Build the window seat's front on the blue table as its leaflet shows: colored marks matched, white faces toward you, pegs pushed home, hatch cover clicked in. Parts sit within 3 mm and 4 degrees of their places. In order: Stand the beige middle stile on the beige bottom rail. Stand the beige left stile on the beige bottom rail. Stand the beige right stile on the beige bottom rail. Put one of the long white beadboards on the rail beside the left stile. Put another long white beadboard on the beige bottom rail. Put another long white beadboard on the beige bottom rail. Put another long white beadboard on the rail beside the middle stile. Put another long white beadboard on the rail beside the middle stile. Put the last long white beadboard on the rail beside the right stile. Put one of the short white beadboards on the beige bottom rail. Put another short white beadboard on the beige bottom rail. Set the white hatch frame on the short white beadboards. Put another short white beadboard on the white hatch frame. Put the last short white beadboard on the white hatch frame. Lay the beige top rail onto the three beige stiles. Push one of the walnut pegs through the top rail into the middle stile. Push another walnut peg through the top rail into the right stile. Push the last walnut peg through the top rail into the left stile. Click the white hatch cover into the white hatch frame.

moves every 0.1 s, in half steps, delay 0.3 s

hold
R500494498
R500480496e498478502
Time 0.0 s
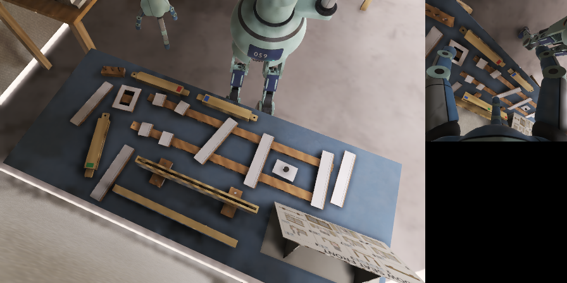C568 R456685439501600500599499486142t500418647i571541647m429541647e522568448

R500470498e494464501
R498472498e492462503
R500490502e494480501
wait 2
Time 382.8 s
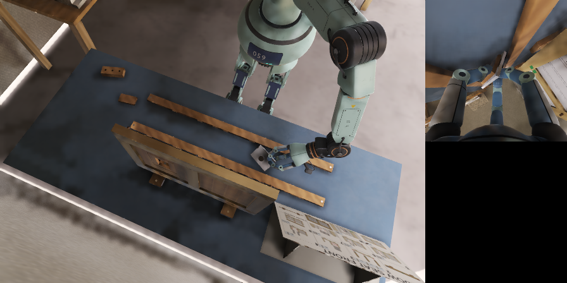C568 R563746333422563497444428459008t500484647i506507644m493507644e595629373

Rt499500500i504502500m496502500
hold
hold
Ri504501500m496501500
Ri504501500m496501500
Ri504501500m496501500
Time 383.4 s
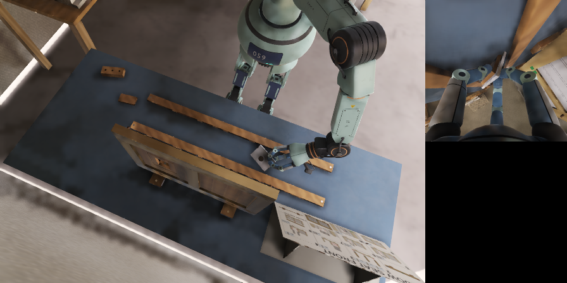C568 R563746333423563497443429459012t500483648i507509643m492509643e595629373

Ri504501499m496502499
Ri504502499m497502499
Ri503502499m497502499
Ri503503499m497502499
Ri504503500m496503500
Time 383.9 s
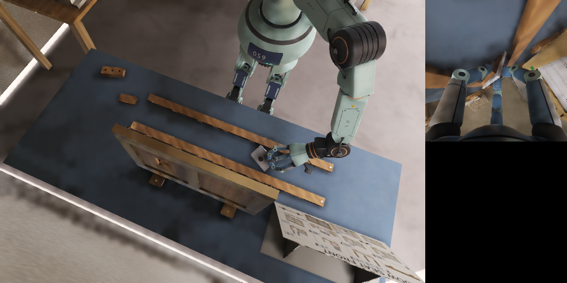C568 R563746333423563497443429459018t500483647i513511643m486511643e595629373

Ri505503500m495503500
Ri505503501m495503501
Ri505503501m495503501
R510500501
R522500502
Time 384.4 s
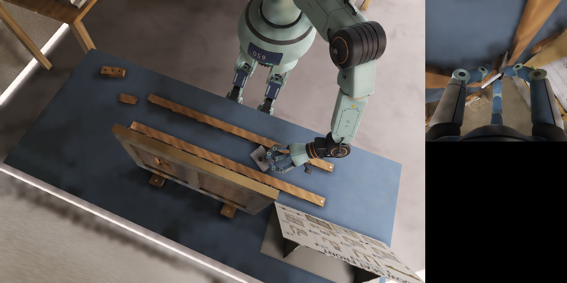C568 R563746333423563497443429459026t500483647i518514642m482514642e595629373

R526500501
R526500501m499500500
R526498501i501499501m499499501
R528490501i501498502m499498502
R524466500i501498503m499498503
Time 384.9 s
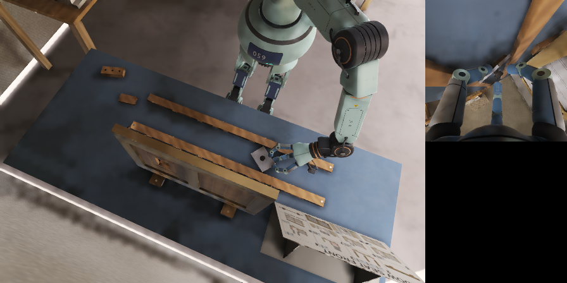C568 R567746334423563497443429459033t500483647i522517643m477517643e597630373

R518444500i501498502
R512446501
R508460501i500499501
R504480500
hold
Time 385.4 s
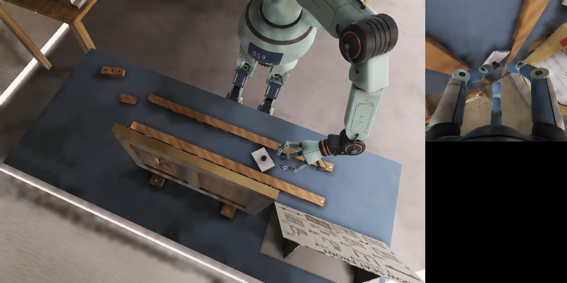C568 R574739334423563496443429459034t500483647i524515646m475515646e600625375

R500500500m500499500
hold
R498500500t500493499i496497500m504497500
R494498499501506492500
R488496501502514482500
R480494500499522470500
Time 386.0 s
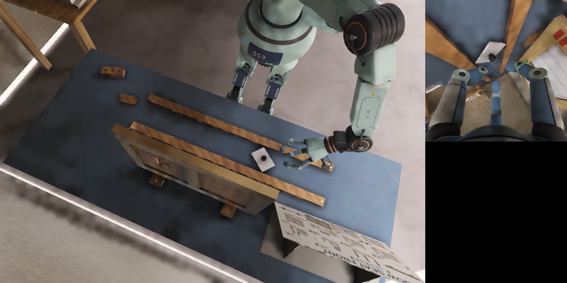C568 R575734334423563497443429459033t500483647i524515647m475514646e601620377

R472494501498530462500
R468492501496534455500
R466492501491536453500
R464492502486538454500
R461490504484540454500
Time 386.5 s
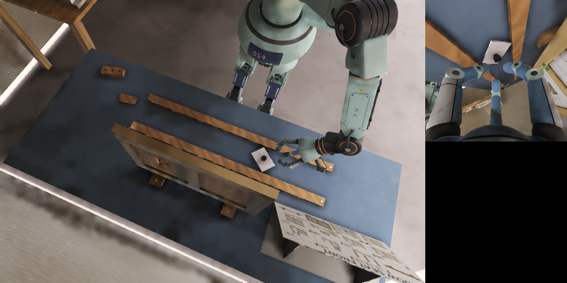C568 R570733335441580510421446473032t500476646i520512647m479512646e591613376

R459492506482540458500
R459494506480542462500
R463504506479538468500
R469514505480532476500
R481524504487518489500
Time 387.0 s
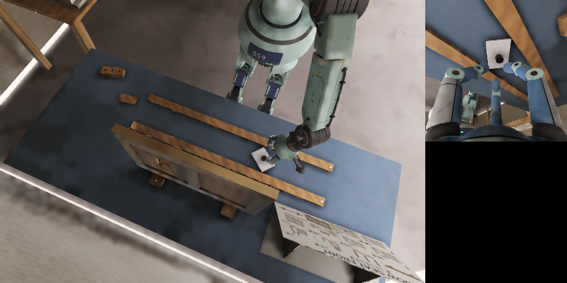C568 R561732336483598510402482512032t500476646i520512647m479512646e569599378

R494528501496506496500
R500520500
R500506500500500500500
R500500500
hold
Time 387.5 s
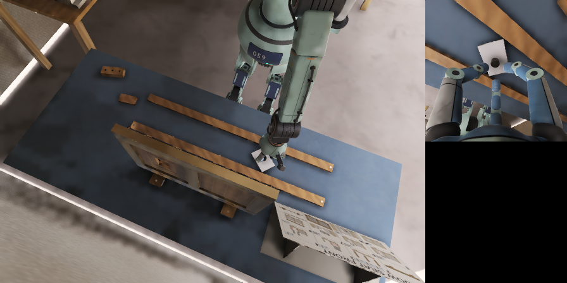C568 R557737337500600501405499532032t500476646i520512647m479512646e559598380

R502502500
R502514500
R502530502
R502540502
R502542502
R500536500
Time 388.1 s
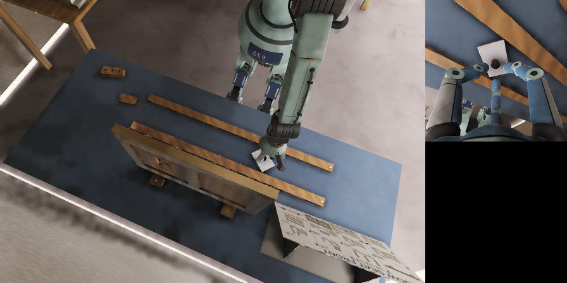C568 R557738337499600501405499532032t500476646i520512647m479512646e559600379

R500524500
R500512502
R500504500
hold
hold
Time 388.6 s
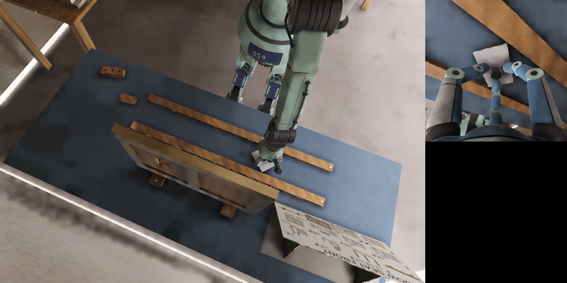C568 R557748337499600501405499532032t500476646i520512647m479512646e558607375

Rt500504500i496497500m504498500
hold
Rt500504500i495497500
Rt500504500i495498499m504498500
Rt500504501i495498500
Rt500504500i495498500m504498500
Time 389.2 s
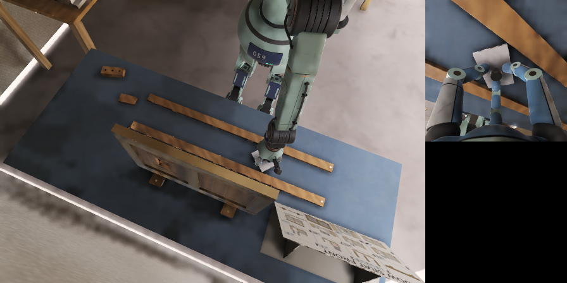C568 R557748337499600501405499532026t500479646i518510647m481511646e558608375

Rt500501499i498499499m502499499
Rt500504497i494496496m506496497
Rt500508496i489494493m511494494
Rt500509496i488493493m512493494
hold
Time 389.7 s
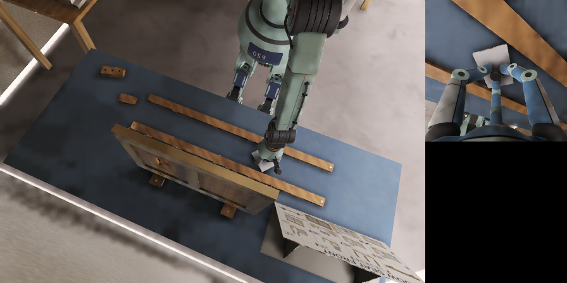C568 R557748337499600501405499532019t500482647i514508647m484509647e558608375

hold
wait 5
R500478500
R494454501496500500500
R466444503484508500500
R433446505470518503500
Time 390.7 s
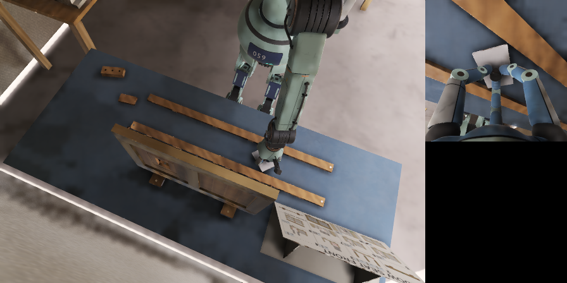C568 R557749337499600501405499532017t500483646i513508646m485508646e558608375

R407452507457524504500
R397460510451524505500
R389462509447526507500
R381460508445530507500
R384462510445532505500
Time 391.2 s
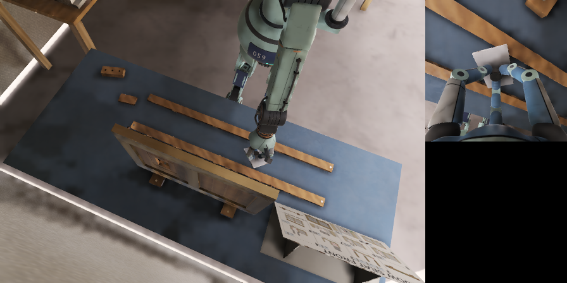C568 R544735337497598480409506542017t500483646i513508646m485508646e551594383

R387464509443532504500
R389466507441530502500
R393468507440528500500
R395468508438526500500
R399470506438522502500
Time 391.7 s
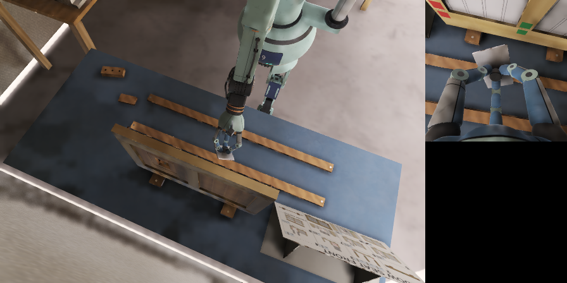C568 R513724338482575437423529557017t500483646i513507646m485508646e533591391

R401472504435516504500
R407476503437512504500
R422482492447508505500
R438488480459504506500
R459494472475502506500
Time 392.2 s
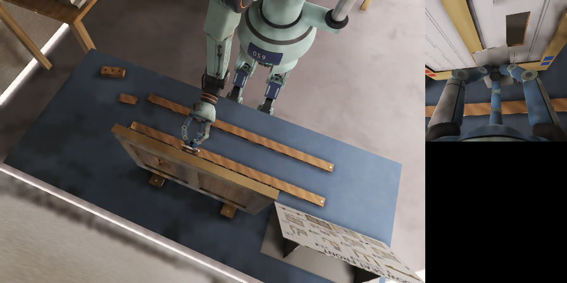C568 R484714338465531411435561546017t500483646i513507646m485508646e511608395

R479500470
R492502479
hold
hold
hold
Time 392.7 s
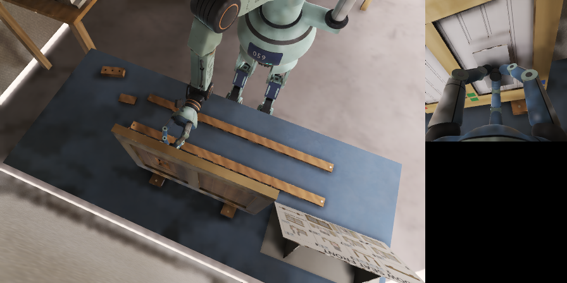C568 R469710333461501408435570528017t500483646i513507646m485508646e504622396

hold
R495502487
R490502477i490494495m511494494
R488502475500498500500
R490500477
R495500487
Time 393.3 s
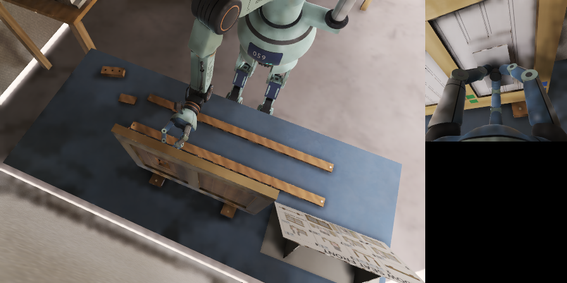C568 R469710331461501408435570528017t500483646i513507646m485508646e504623395

hold
R500500500
hold
hold
R498500496
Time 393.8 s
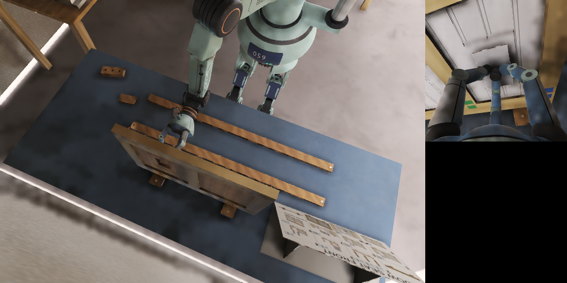C568 R467710326462501408434570528017t500483646i514507646m485508646e505624394

R497500492
R497500492
R497500492
R497500492
R497500492
R497500490
R495500489
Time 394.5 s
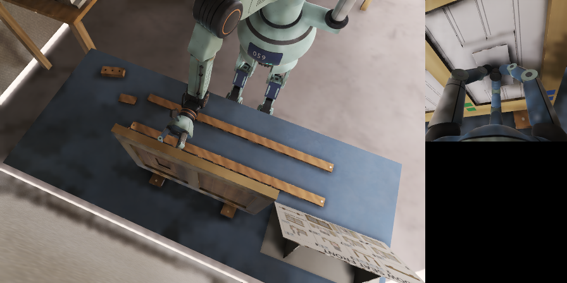C568 R466710324462501408434570528017t500483646i514507646m485508646e505625394

R495500487
R493502485
R494502481
R492502479
R490502477i489494494
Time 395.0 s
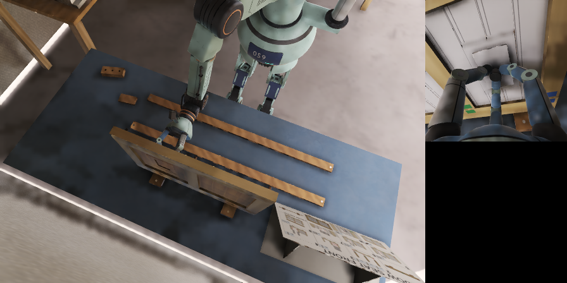C568 R466710323462501408434570528017t500483646i514507646m485508645e505625394

R488502475
R498502496
R500502498
hold
hold
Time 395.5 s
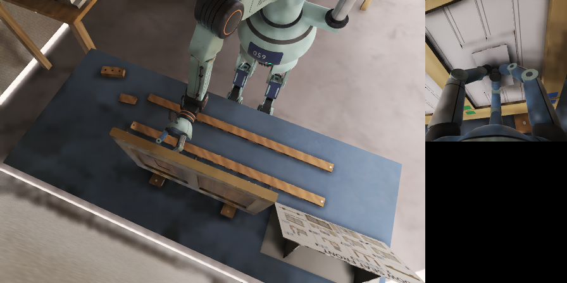C568 R465710322462501408435570528017t500483646i514507645m486508645e506626393

hold
hold
R500504500
R503504508
R505504513502500500500
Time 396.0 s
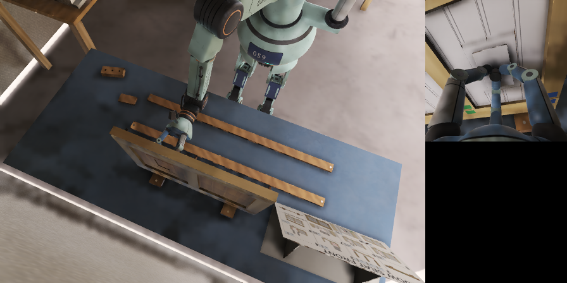C568 R465710323462501407434570528017t500483646i514507645m486508645e505625393

R505504513
hold
R502502504
hold
hold
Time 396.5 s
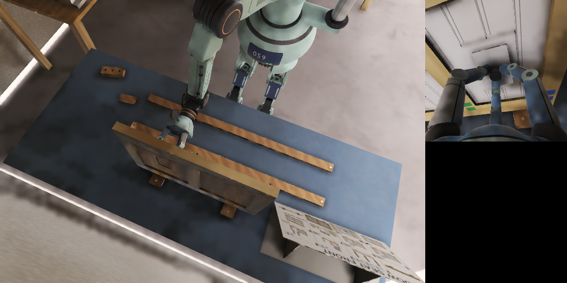C568 R466711325462501407434570528017t500483646i514507645m485508645e505625394

R498502498t500504498i494497497m506497497
R497502492t500499500i500499500m501500500
R495502489t500498500i502501500m498501500
R497502492t500496500i503502500m496502500
R499502494i503503500m496502500
hold
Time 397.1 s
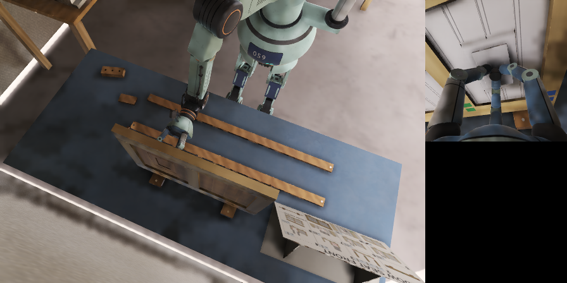C568 R466711324462501407434570528019t500481646i515507646m485508646e505625394

Rt500498500i502502500
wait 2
Ri501501500
Rm498501500
Rm498502501
R500500502i500500501
R506500517
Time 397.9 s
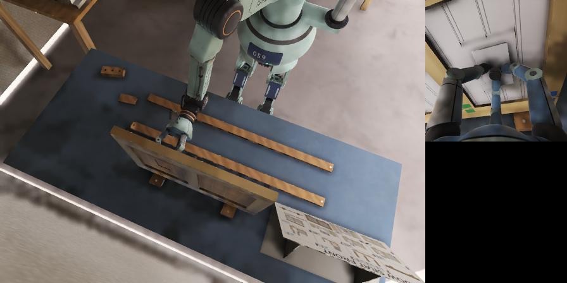C568 R466711323462502407434570528027t500478646i518510645m482510645e505625393

R515500534t500501500i500499500
R521492552t500500501i501501500
R526486565
R529482569t500499501i502502501
R529480567t500499500m499500501
R521482552
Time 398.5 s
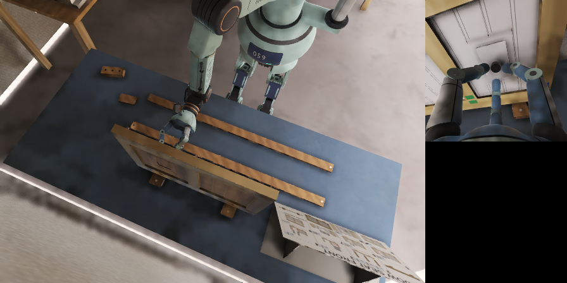C568 R469710332462502408434570528028t500478646i519510646m481512646e504623395

R515490534
R506494517
hold
hold
hold
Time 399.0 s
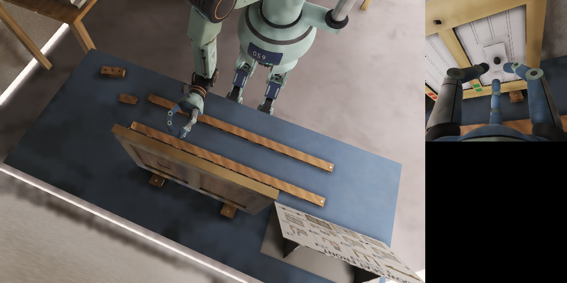C568 R475706346462502408435570529031t500477647i520511647m480512647e501618400

hold
hold
hold
hold
hold
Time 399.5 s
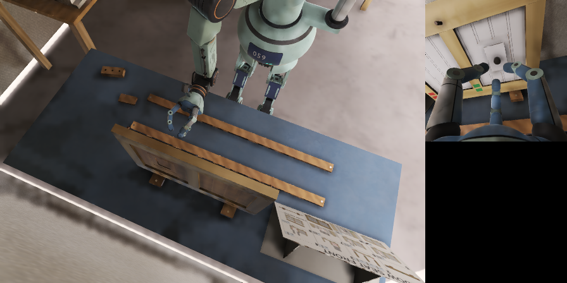C568 R475706346462502407434570528031t500477647i520511647m480512647e501618400

hold
hold
hold
hold
hold
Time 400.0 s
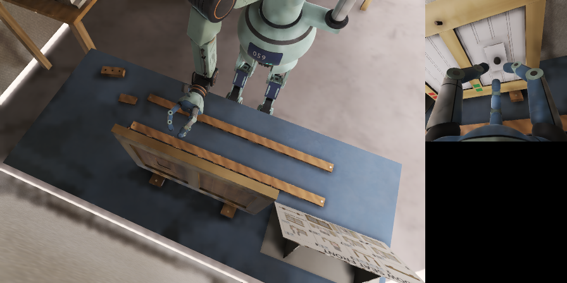C568 R475706346462502407434570528031t500477647i520511647m480512647e501618400

done
